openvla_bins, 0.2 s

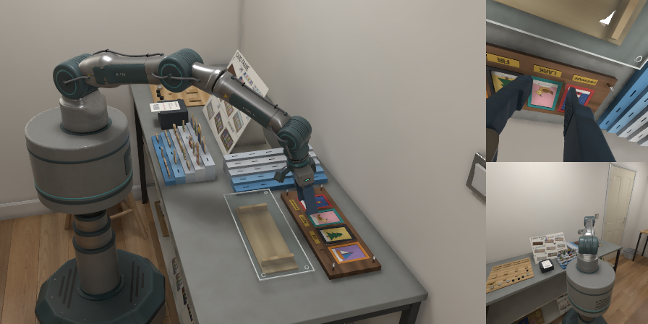R 185 107 1568, 18 74 64, -27 -59 76, 58. Base. Camera 974, 3 -85 -52

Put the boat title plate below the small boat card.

128 128 128 128 128 128 164 126 148 128
